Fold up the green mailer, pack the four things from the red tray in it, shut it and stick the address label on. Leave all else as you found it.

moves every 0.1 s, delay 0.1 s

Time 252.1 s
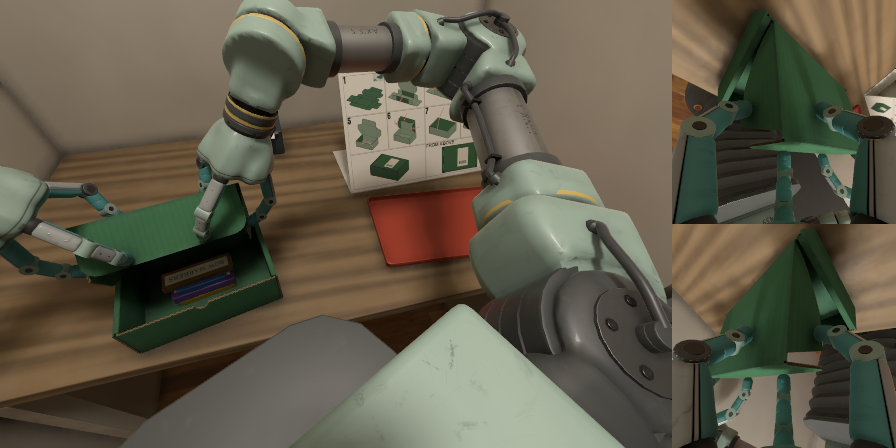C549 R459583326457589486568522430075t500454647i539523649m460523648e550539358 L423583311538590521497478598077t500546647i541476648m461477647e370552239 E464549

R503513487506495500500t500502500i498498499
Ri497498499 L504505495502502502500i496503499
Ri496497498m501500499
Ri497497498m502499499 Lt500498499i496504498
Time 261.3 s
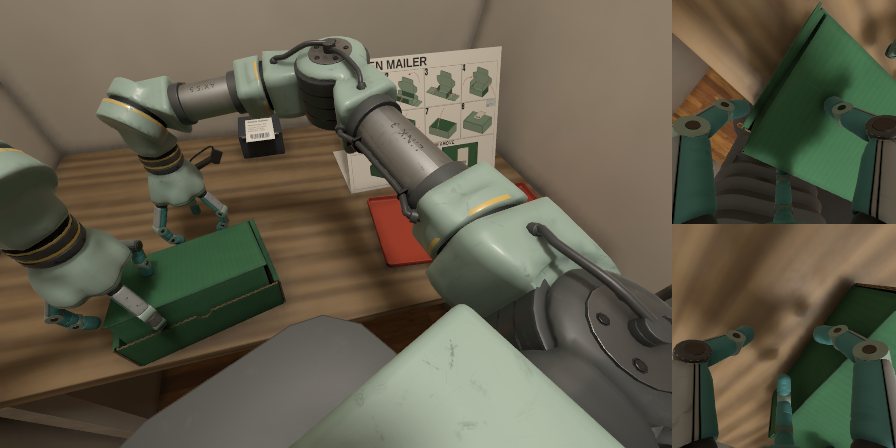C549 R432613349500600500542500409073t500455647i539522647m461522646e502544349 L427601300499600502497498600092t500556646i544475646m454472647e377546251 E464549

L501503500488499493500t500483499i481511497m518511498
L501503500493499496500t500472496i469518492m531519493
L502503500t500472495i472516491m529517492
L502504501498499500500t500501501i510494503m494496502
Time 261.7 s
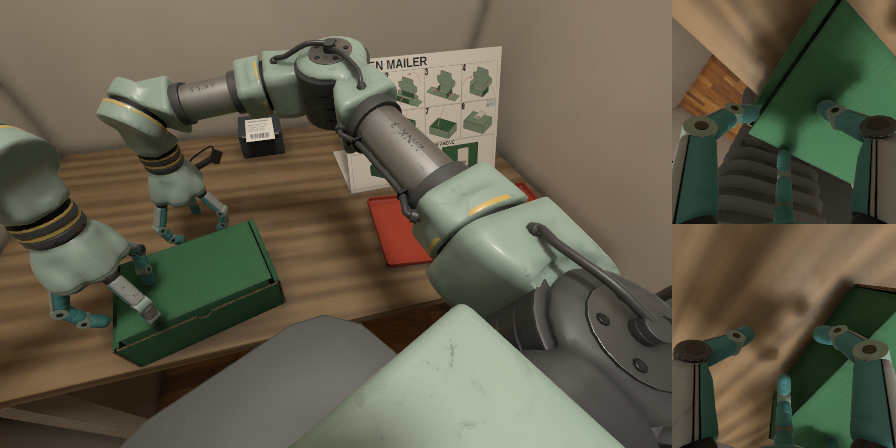C549 R432613349500600500542500409073t500455647i539522647m461522646e502544349 L427602300508599488497512599059t500543646i528484644m469482645e378547252 E464549

L502503502t500511502i518490503m486491502
L501503503499499500500t500514501i518490503m484491502
L501503503500499500500t500508499i507496499m494497499
L501504503501499501500t500501500i499500500m501501500
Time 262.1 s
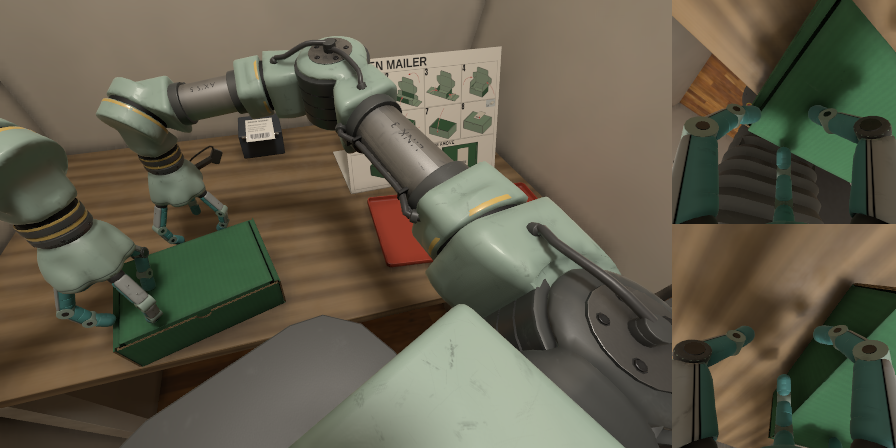C549 R432613349500600500542500409073t500455647i539522647m461522646e502544349 L427603301508599486496514599062t500539645i534481644m466480644e378548254 E464549

L501505503502499502500t500494498i491505497m510505497
L502508502506499505500t500490497i486508495m514508495
L502512500511499508500t500490497i487508495m513508495
L502511498511499508500t500506500i507496500m492496500
